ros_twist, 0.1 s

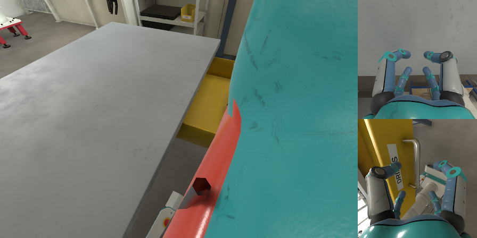R -91 -519 824, 59 6 -81, -65 63 -43, 85, tips 0 -49 123, 49 0 124, 0 49 123, -49 0 123. L 277 273 969, -1 0 -100, 78 -62 -1, 40, tips 0 27 123, 27 0 123, 0 -27 123, -26 0 123. Base. Head -60 52. Camera 113 -65 1162, 31 -53 -79, -86 -50 0

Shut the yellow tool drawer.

right_twist: {linear: {x: 0.063, y: 0.000, z: -0.162}, angular: {x: 0.00, y: 0.00, z: 0.00}}
right_gripper: {position: 0.085}
right_thumb: {thumb_x: 0.000, thumb_y: 0.000, thumb_z: 0.000}
right_index: {index_x: 0.000, index_y: 0.000, index_z: 0.000}
right_middle: {middle_x: 0.000, middle_y: 0.000, middle_z: 0.000}
right_ring: {ring_x: 0.000, ring_y: 0.000, ring_z: 0.000}
left_twist: {linear: {x: 0.000, y: 0.000, z: 0.000}, angular: {x: 0.00, y: 0.00, z: 0.00}}
left_gripper: {position: 0.040}
left_thumb: {thumb_x: 0.000, thumb_y: 0.000, thumb_z: 0.000}
left_index: {index_x: 0.000, index_y: 0.000, index_z: 0.000}
left_middle: {middle_x: 0.000, middle_y: 0.000, middle_z: 0.000}
left_ring: {ring_x: 0.000, ring_y: 0.000, ring_z: 0.000}
cmd_vel: {linear: {x: 0.000, y: 0.000}, angular: {z: 0.00}}
head: {pan: 0.00, tilt: 0.00}
